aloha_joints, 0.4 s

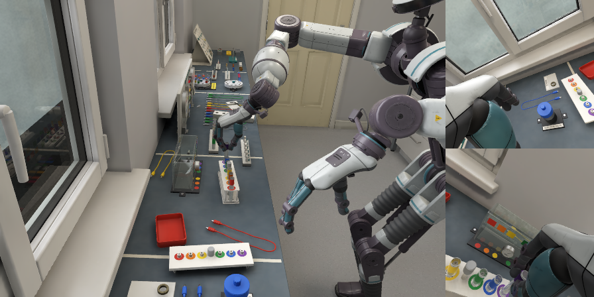R joints 119 20 -112 105 48 -70 96, 730 77 137, 5 -3 -100, 100 4 5, 4, tips 22 45 153, 34 68 154, 9 70 155. L joints 86 113 -64 118 75 -55 42, 489 674 308, 0 0 -100, -90 -44 0, 119, tips 22 14 152, 30 -130 154, 6 -130 154. Torso joints 473. Base. Camera 643 1279 777, 8 -88 -48, -99 -11 4
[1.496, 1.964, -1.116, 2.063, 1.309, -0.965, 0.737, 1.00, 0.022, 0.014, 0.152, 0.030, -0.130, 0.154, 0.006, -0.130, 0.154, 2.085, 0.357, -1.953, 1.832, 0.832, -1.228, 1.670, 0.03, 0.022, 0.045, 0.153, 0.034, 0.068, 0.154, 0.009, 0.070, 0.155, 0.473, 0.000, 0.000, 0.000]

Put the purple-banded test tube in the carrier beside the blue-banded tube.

[1.497, 1.964, -1.113, 2.063, 1.311, -0.967, 0.736, 1.00, 0.022, 0.014, 0.152, 0.030, -0.130, 0.154, 0.006, -0.130, 0.154, 2.073, 0.350, -1.973, 1.823, 0.810, -1.213, 1.687, 0.00, 0.022, 0.056, 0.149, 0.033, 0.063, 0.153, 0.009, 0.063, 0.151, 0.472, 0.000, 0.000, 0.000]
